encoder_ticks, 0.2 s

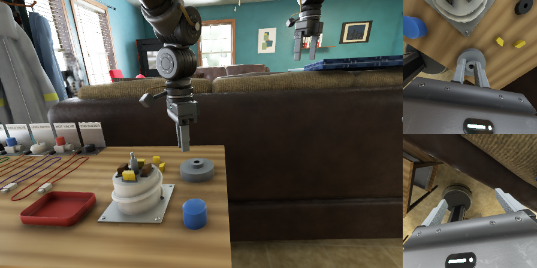R joints 139 39 -131 109 -72 32 151, 487 -335 315, 0 0 -100, 0 -100 0, 110. L joints 106 27 -122 102 -63 9 56, 526 228 106, 0 0 -100, 95 -30 0, 21. Torso joints 687. Camera 105 500 311, 74 -59 -33, -64 -77 -5
3627,2489,561,3284,1224,2415,3772,110,3252,2356,655,3213,1334,2145,2682,21,687

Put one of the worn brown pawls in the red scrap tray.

3627,2489,561,3284,1224,2415,3771,110,3319,2433,634,3236,1313,2184,2501,16,687
